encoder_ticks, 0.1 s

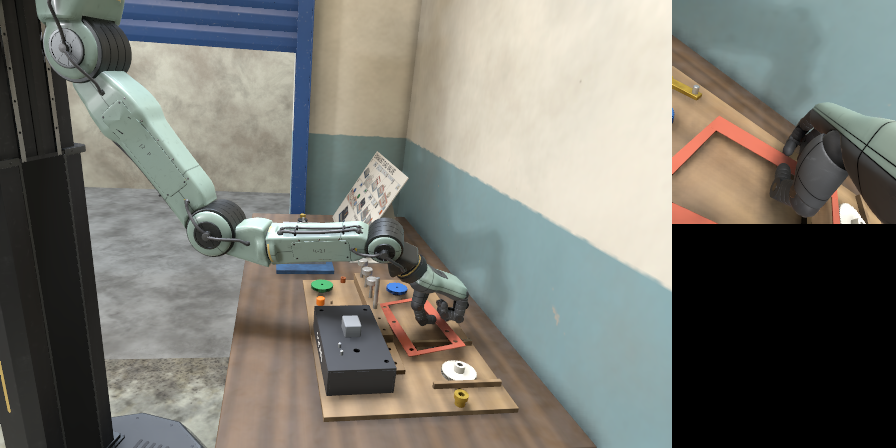R joints -5 32 67 18 -56 -22, 800 133 826, 12 9 -99, 91 39 15, 5, tips 22 38 128, 24 72 129, 8 53 81, -14 50 72. Torso joints 629. Base. Camera 748 -782 1343, -20 92 -32, 97 23 7
1996,2410,2811,2248,1405,1799,5,22,38,128,24,72,129,8,53,81,-14,50,72,629,0,0,2048

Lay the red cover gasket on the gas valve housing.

1997,2409,2809,2249,1408,1797,3,23,40,127,24,71,129,8,53,82,-14,50,73,637,0,0,2048
